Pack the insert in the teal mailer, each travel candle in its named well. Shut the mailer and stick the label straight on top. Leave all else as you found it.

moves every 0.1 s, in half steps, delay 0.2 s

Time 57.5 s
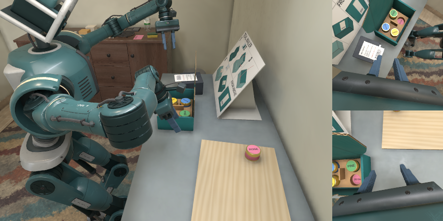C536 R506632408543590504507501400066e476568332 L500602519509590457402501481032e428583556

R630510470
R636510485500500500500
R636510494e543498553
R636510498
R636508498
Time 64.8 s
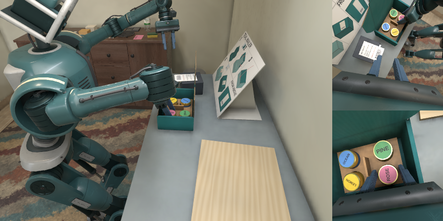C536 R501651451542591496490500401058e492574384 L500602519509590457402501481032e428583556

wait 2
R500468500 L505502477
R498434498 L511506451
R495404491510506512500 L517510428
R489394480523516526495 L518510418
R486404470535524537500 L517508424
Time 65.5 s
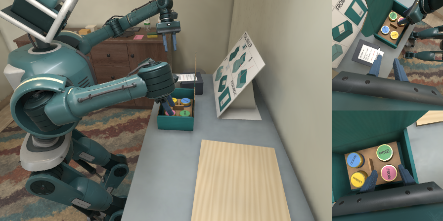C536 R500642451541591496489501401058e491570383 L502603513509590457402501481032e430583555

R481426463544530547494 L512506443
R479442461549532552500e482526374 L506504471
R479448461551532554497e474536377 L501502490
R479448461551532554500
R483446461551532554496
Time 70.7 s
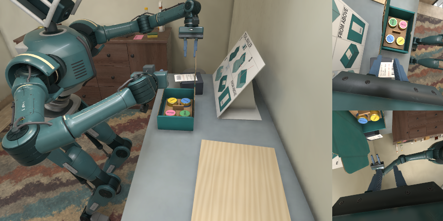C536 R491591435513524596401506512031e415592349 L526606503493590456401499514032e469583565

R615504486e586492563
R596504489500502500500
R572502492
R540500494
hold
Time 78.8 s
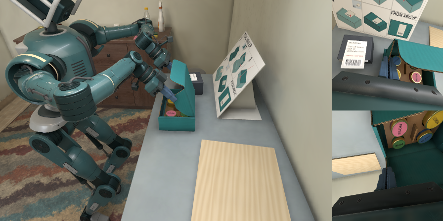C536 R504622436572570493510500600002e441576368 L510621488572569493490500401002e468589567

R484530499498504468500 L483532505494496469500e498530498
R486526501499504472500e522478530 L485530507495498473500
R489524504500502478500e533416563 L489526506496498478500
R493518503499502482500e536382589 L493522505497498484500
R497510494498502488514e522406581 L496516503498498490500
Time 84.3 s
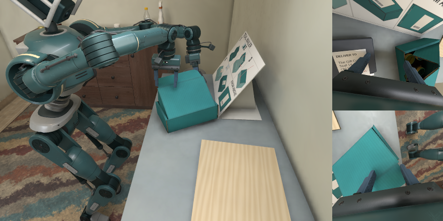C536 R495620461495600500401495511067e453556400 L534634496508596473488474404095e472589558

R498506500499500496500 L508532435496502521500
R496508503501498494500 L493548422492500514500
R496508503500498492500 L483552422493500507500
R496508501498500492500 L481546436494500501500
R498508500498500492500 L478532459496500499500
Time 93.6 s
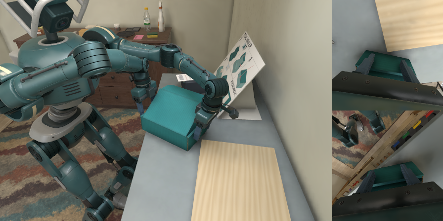C536 R475648453510599493559500581070e448559393 L529648417484598512441500419070e501592476

R477500486500476500500 L501500532501476502500
R479500480500472500500 L502500538500472500500
R478500476500468500500 L505500544500468500500
R482500474500466500500 L506500545498466501500
R487500471500466500500 L506500545498466501500
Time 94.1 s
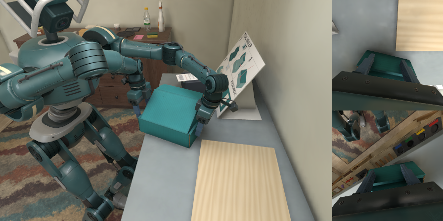C536 R470648450511599495546500589070e447558388 L529648423482598510454500411070e504593485

R491500470498466501500 L507500547501466502500e502496555
R495500468498464501500 L505500546501464502500
R498500469500464500500 L505500546500464500500
R502500468500466500500 L500500547500466500500
R504500467500466500500 L500500547500466500500
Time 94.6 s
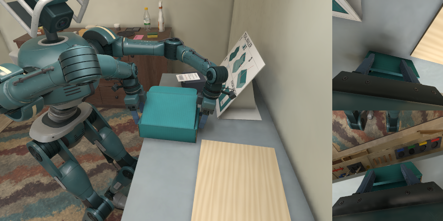C536 R466648443512599498517500599070e445557378 L531648435480598503483500401070e505593500

R506500468500466500500 L497500546501466502500
R507500470500466500500 L496500547501464502500
R513500471500464500500 L493500546498464501500
R517500474500464500500 L493500546498466501500
R521500473500466500500 L490500546500466500500
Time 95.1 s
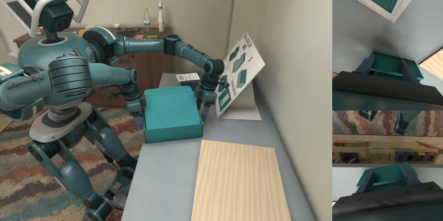C536 R467648434512599502482500598070e442559368 L530648449480598497518500402070e503594515

R524500474500466500500 L489500544500466500500
R525500476500466500500 L489500544501466502500
R527500479500464500500 L487500545501466502500
R531500481500464500500e497510488 L485502542500466500500e478490553
R534500482500464500500 L483502541498466501500
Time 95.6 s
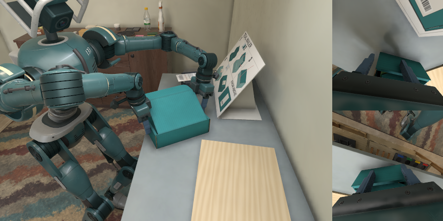C536 R473648427511599506452500588070e440563360 L528648461482598490548500412070e498594530

R535500484500466500500 L481500542498466501500
R537500487499466498500 L478500541501466502500
R539500491499464498500 L477500539501466502500
R541500494500464500500 L478500537500466500500
R543498498500464500500 L478500537498466501500
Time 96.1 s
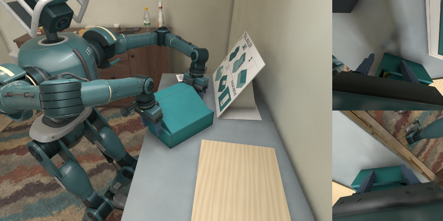C536 R481648422508599509427500569070e439567357 L523648472486598485573500432070e491593544

R545498501502464499500 L475500536498466501500
R544498504502464499500 L474500534500466500500
R544500506500464500500 L473500533500466500500
R543500509499466498500 L474500530501468502500
R542500512499470498500 L477500528499470503500
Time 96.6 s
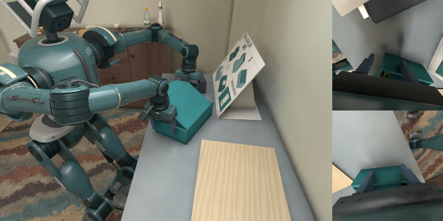C536 R493648421505599511409499542070e443573360 L517648482492598481591499459070e481591555

R537500511502474499500 L480500521498476501500
R531500509502478499500 L483502518500480500500
R524500509500484500500 L487502513500484500500
R516500507499488498500 L491500508500490500500
R508500505 L496500505500496500500
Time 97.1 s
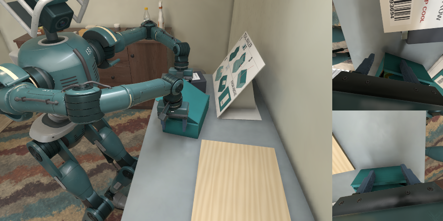C536 R503648424502599512402500518070e447578367 L511648488497598479599500483070e473589562

hold
hold
R498480485 L502480515
R492458472500500500488 L503454528
R485428474500500500500 L503418528
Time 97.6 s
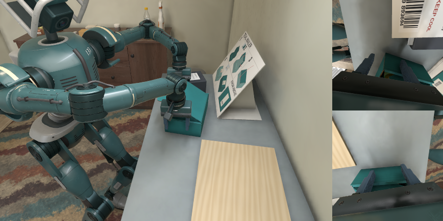C536 R505648425502599512401500513070e448578370 L510648489498598479599499488070e471589564

R477408488500498500479 L503394517
R473390498e477438486 L512382500499512498500
R467388508500500500481e479434496 L524388486497526495506
R462402534496500498500 L539420465493546492500
R456426566492500495481 L551458448492560491508
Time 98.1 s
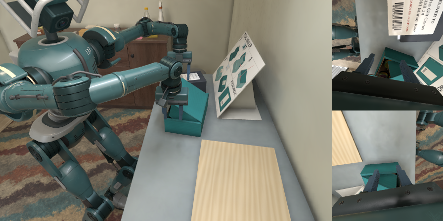C536 R501628420502599512401501512046e443568364 L512627494498598479599499485070e469587565

R454456593490500492500 L557486440491566489500e560496445
R455482604488500491487 L559498439490566487505e556496445
R457494607488500491500 L559500439489566486500e552498443
R461496603490500492491 L557502440489568486504
R469494584493500492500 L557502440489568486500
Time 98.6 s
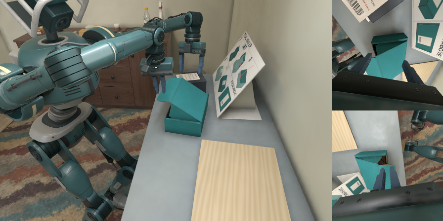C536 R489612438508600505401507512009e442553374 L524615481494596473578488439085e484586552

R476496561494500494500 L557502440489566486504
R487498533 L557502440489566486500
L557502440489566486504
L557508440489566486500
L552516443492564486500
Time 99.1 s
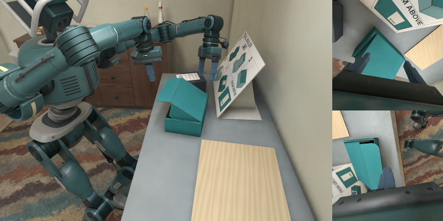C536 R482611457514599498402514511000e443549390 L539616466487594469527474407093e497586534

L533546457493550488500
L513574471495532491500e506524475
L497594488e499532505
L488596496499504498500
L483592499
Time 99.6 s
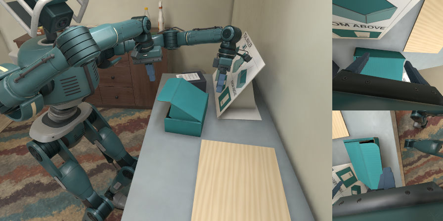C536 R482610457514599499402514511000e443549390 L549625453481593470478466408097e503589516

L483580499
L479556503
L471530506
L466512509500496500500
L466504513500492500500
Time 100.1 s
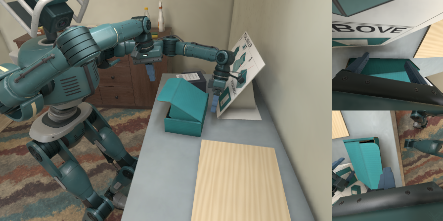C536 R482611457514599499402514511000e443549390 L545646453481593470476466409097e501598521

L465502516500490500500
L462500518500488500500
L462500518499488503500
L465500519499488503500
L465500519500488500500
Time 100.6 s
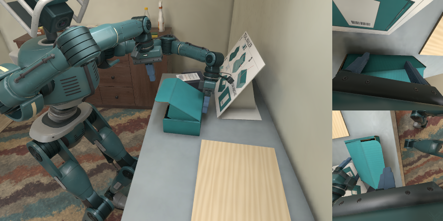C536 R482611457514599499402514511000e443549390 L537648456483594469481466408097e497599531

L465500516500488500500
L478500511
L491500505501496502500
hold
L500500500
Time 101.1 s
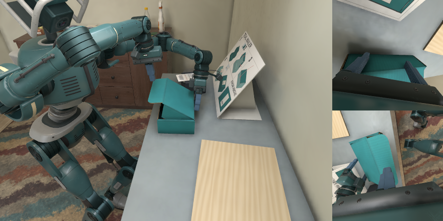C536 R482610457514599499402514511000e443549390 L528648460487593467492466406097e493599540

hold
hold
R498500501
hold
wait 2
L501500497
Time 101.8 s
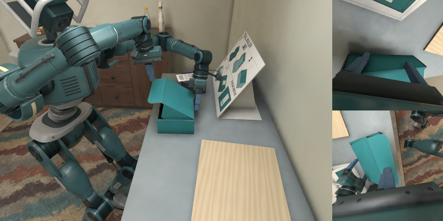C536 R482611458514599499402514511000e443549390 L528648461486594468493466406097e493599540

R502500496 L500500493500502500500 B499501502
R501500490500502500500 L502500487 B499501505
R502500485 L503500482500504500500 B498502507
R503500482500504500500 L504500475 B497502509
R505500476500506500500 L504500467500504500500e514498476 B496503511
R505500472500506500500 L505500465499506498500e517498469 B496503514
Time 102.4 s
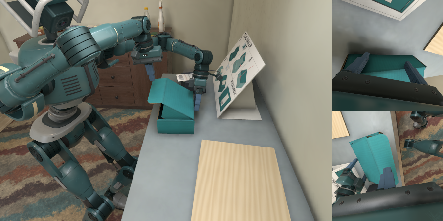C536 R482610457514599499402514511000e443549390 L528648460486594468492466406097e493599539

R505500468500506500500 L506498458499508498500e519500464 B495504516
R506500465500506500500 L506500453500506500500 B495504517
R505500463500508500500 L507500449500506500500 B494505519
R506500459500508500500 L508500446500508500500 B494505520
R507500456500510500500 L507500443500510500500 B493505522
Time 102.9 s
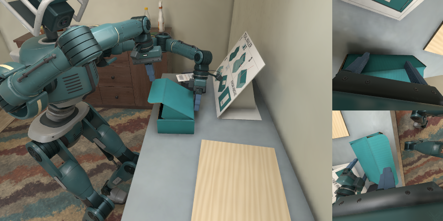C536 R482610457514599499402514511000e444548389 L528648460486594467492466406097e492599539

R507500454500510500500 L506500439500510500500 B493506523
R507500453500510500500 L506500438500510500500 B493506524
R507500451498510501500 L508500435500510500500 B493506524
R509500449498510501500e487492464 L507500434499510498500 B492506524
R508500449500510500500 L508498434499508498500 B492506524
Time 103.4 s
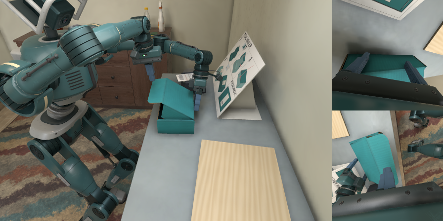C536 R482610457514599499402514511000e446548388 L528648460486594468492466406097e489601536

R508498452500510500500 L508498437500508500500 B492506525
R506500453500508500500 L507500436500510500500 B493506524
R507500451500508500500 L506502437500510500500 B493506524
R506500454500510500500 L506500439500508500500 B493505522
R508500456500510500500 L506500444500508500500e511486438 B493505522
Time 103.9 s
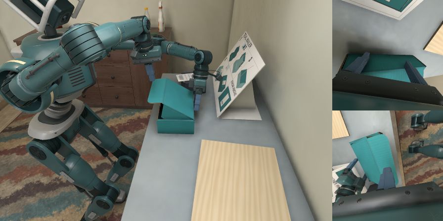C536 R482611457514599499402514511000e447547388 L528648460486594468492466406097e484600532

R505500459500508500500 L506500446500508500500e506488442 B494505520
R505498464500506500500 L506500451499508498500 B495505519
R506498468498506500500 L505500455500508498500 B495504517
R505500470498506500500 L507500459500506500500 B495504515
R504500472500506500500 L504498464500504500500 B496503513
